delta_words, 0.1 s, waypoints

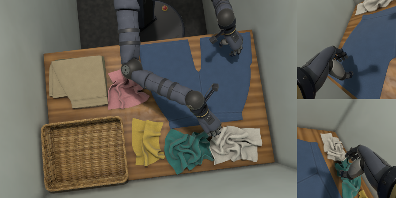R 281 988 -14, 12 99 -12, 68 -17 -71, 51, tips 15 14 124, 21 79 125, 4 80 125, -12 80 122, -27 82 109. L 404 1080 359, 0 100 0, -78 0 63, 50, tips 15 -14 124, 21 -79 125, 4 -79 125, -12 -80 122, -27 -82 110. Base. Camera 1169, 0 100 10, 100 0 0

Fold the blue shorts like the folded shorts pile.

R right 0 tipnear 1 open 1t500500500i500499500m500500500r500500500l500500500 L left 2 tipright 1 open 1t500500500i500499500m500500500r500500500l500500500 B500500580
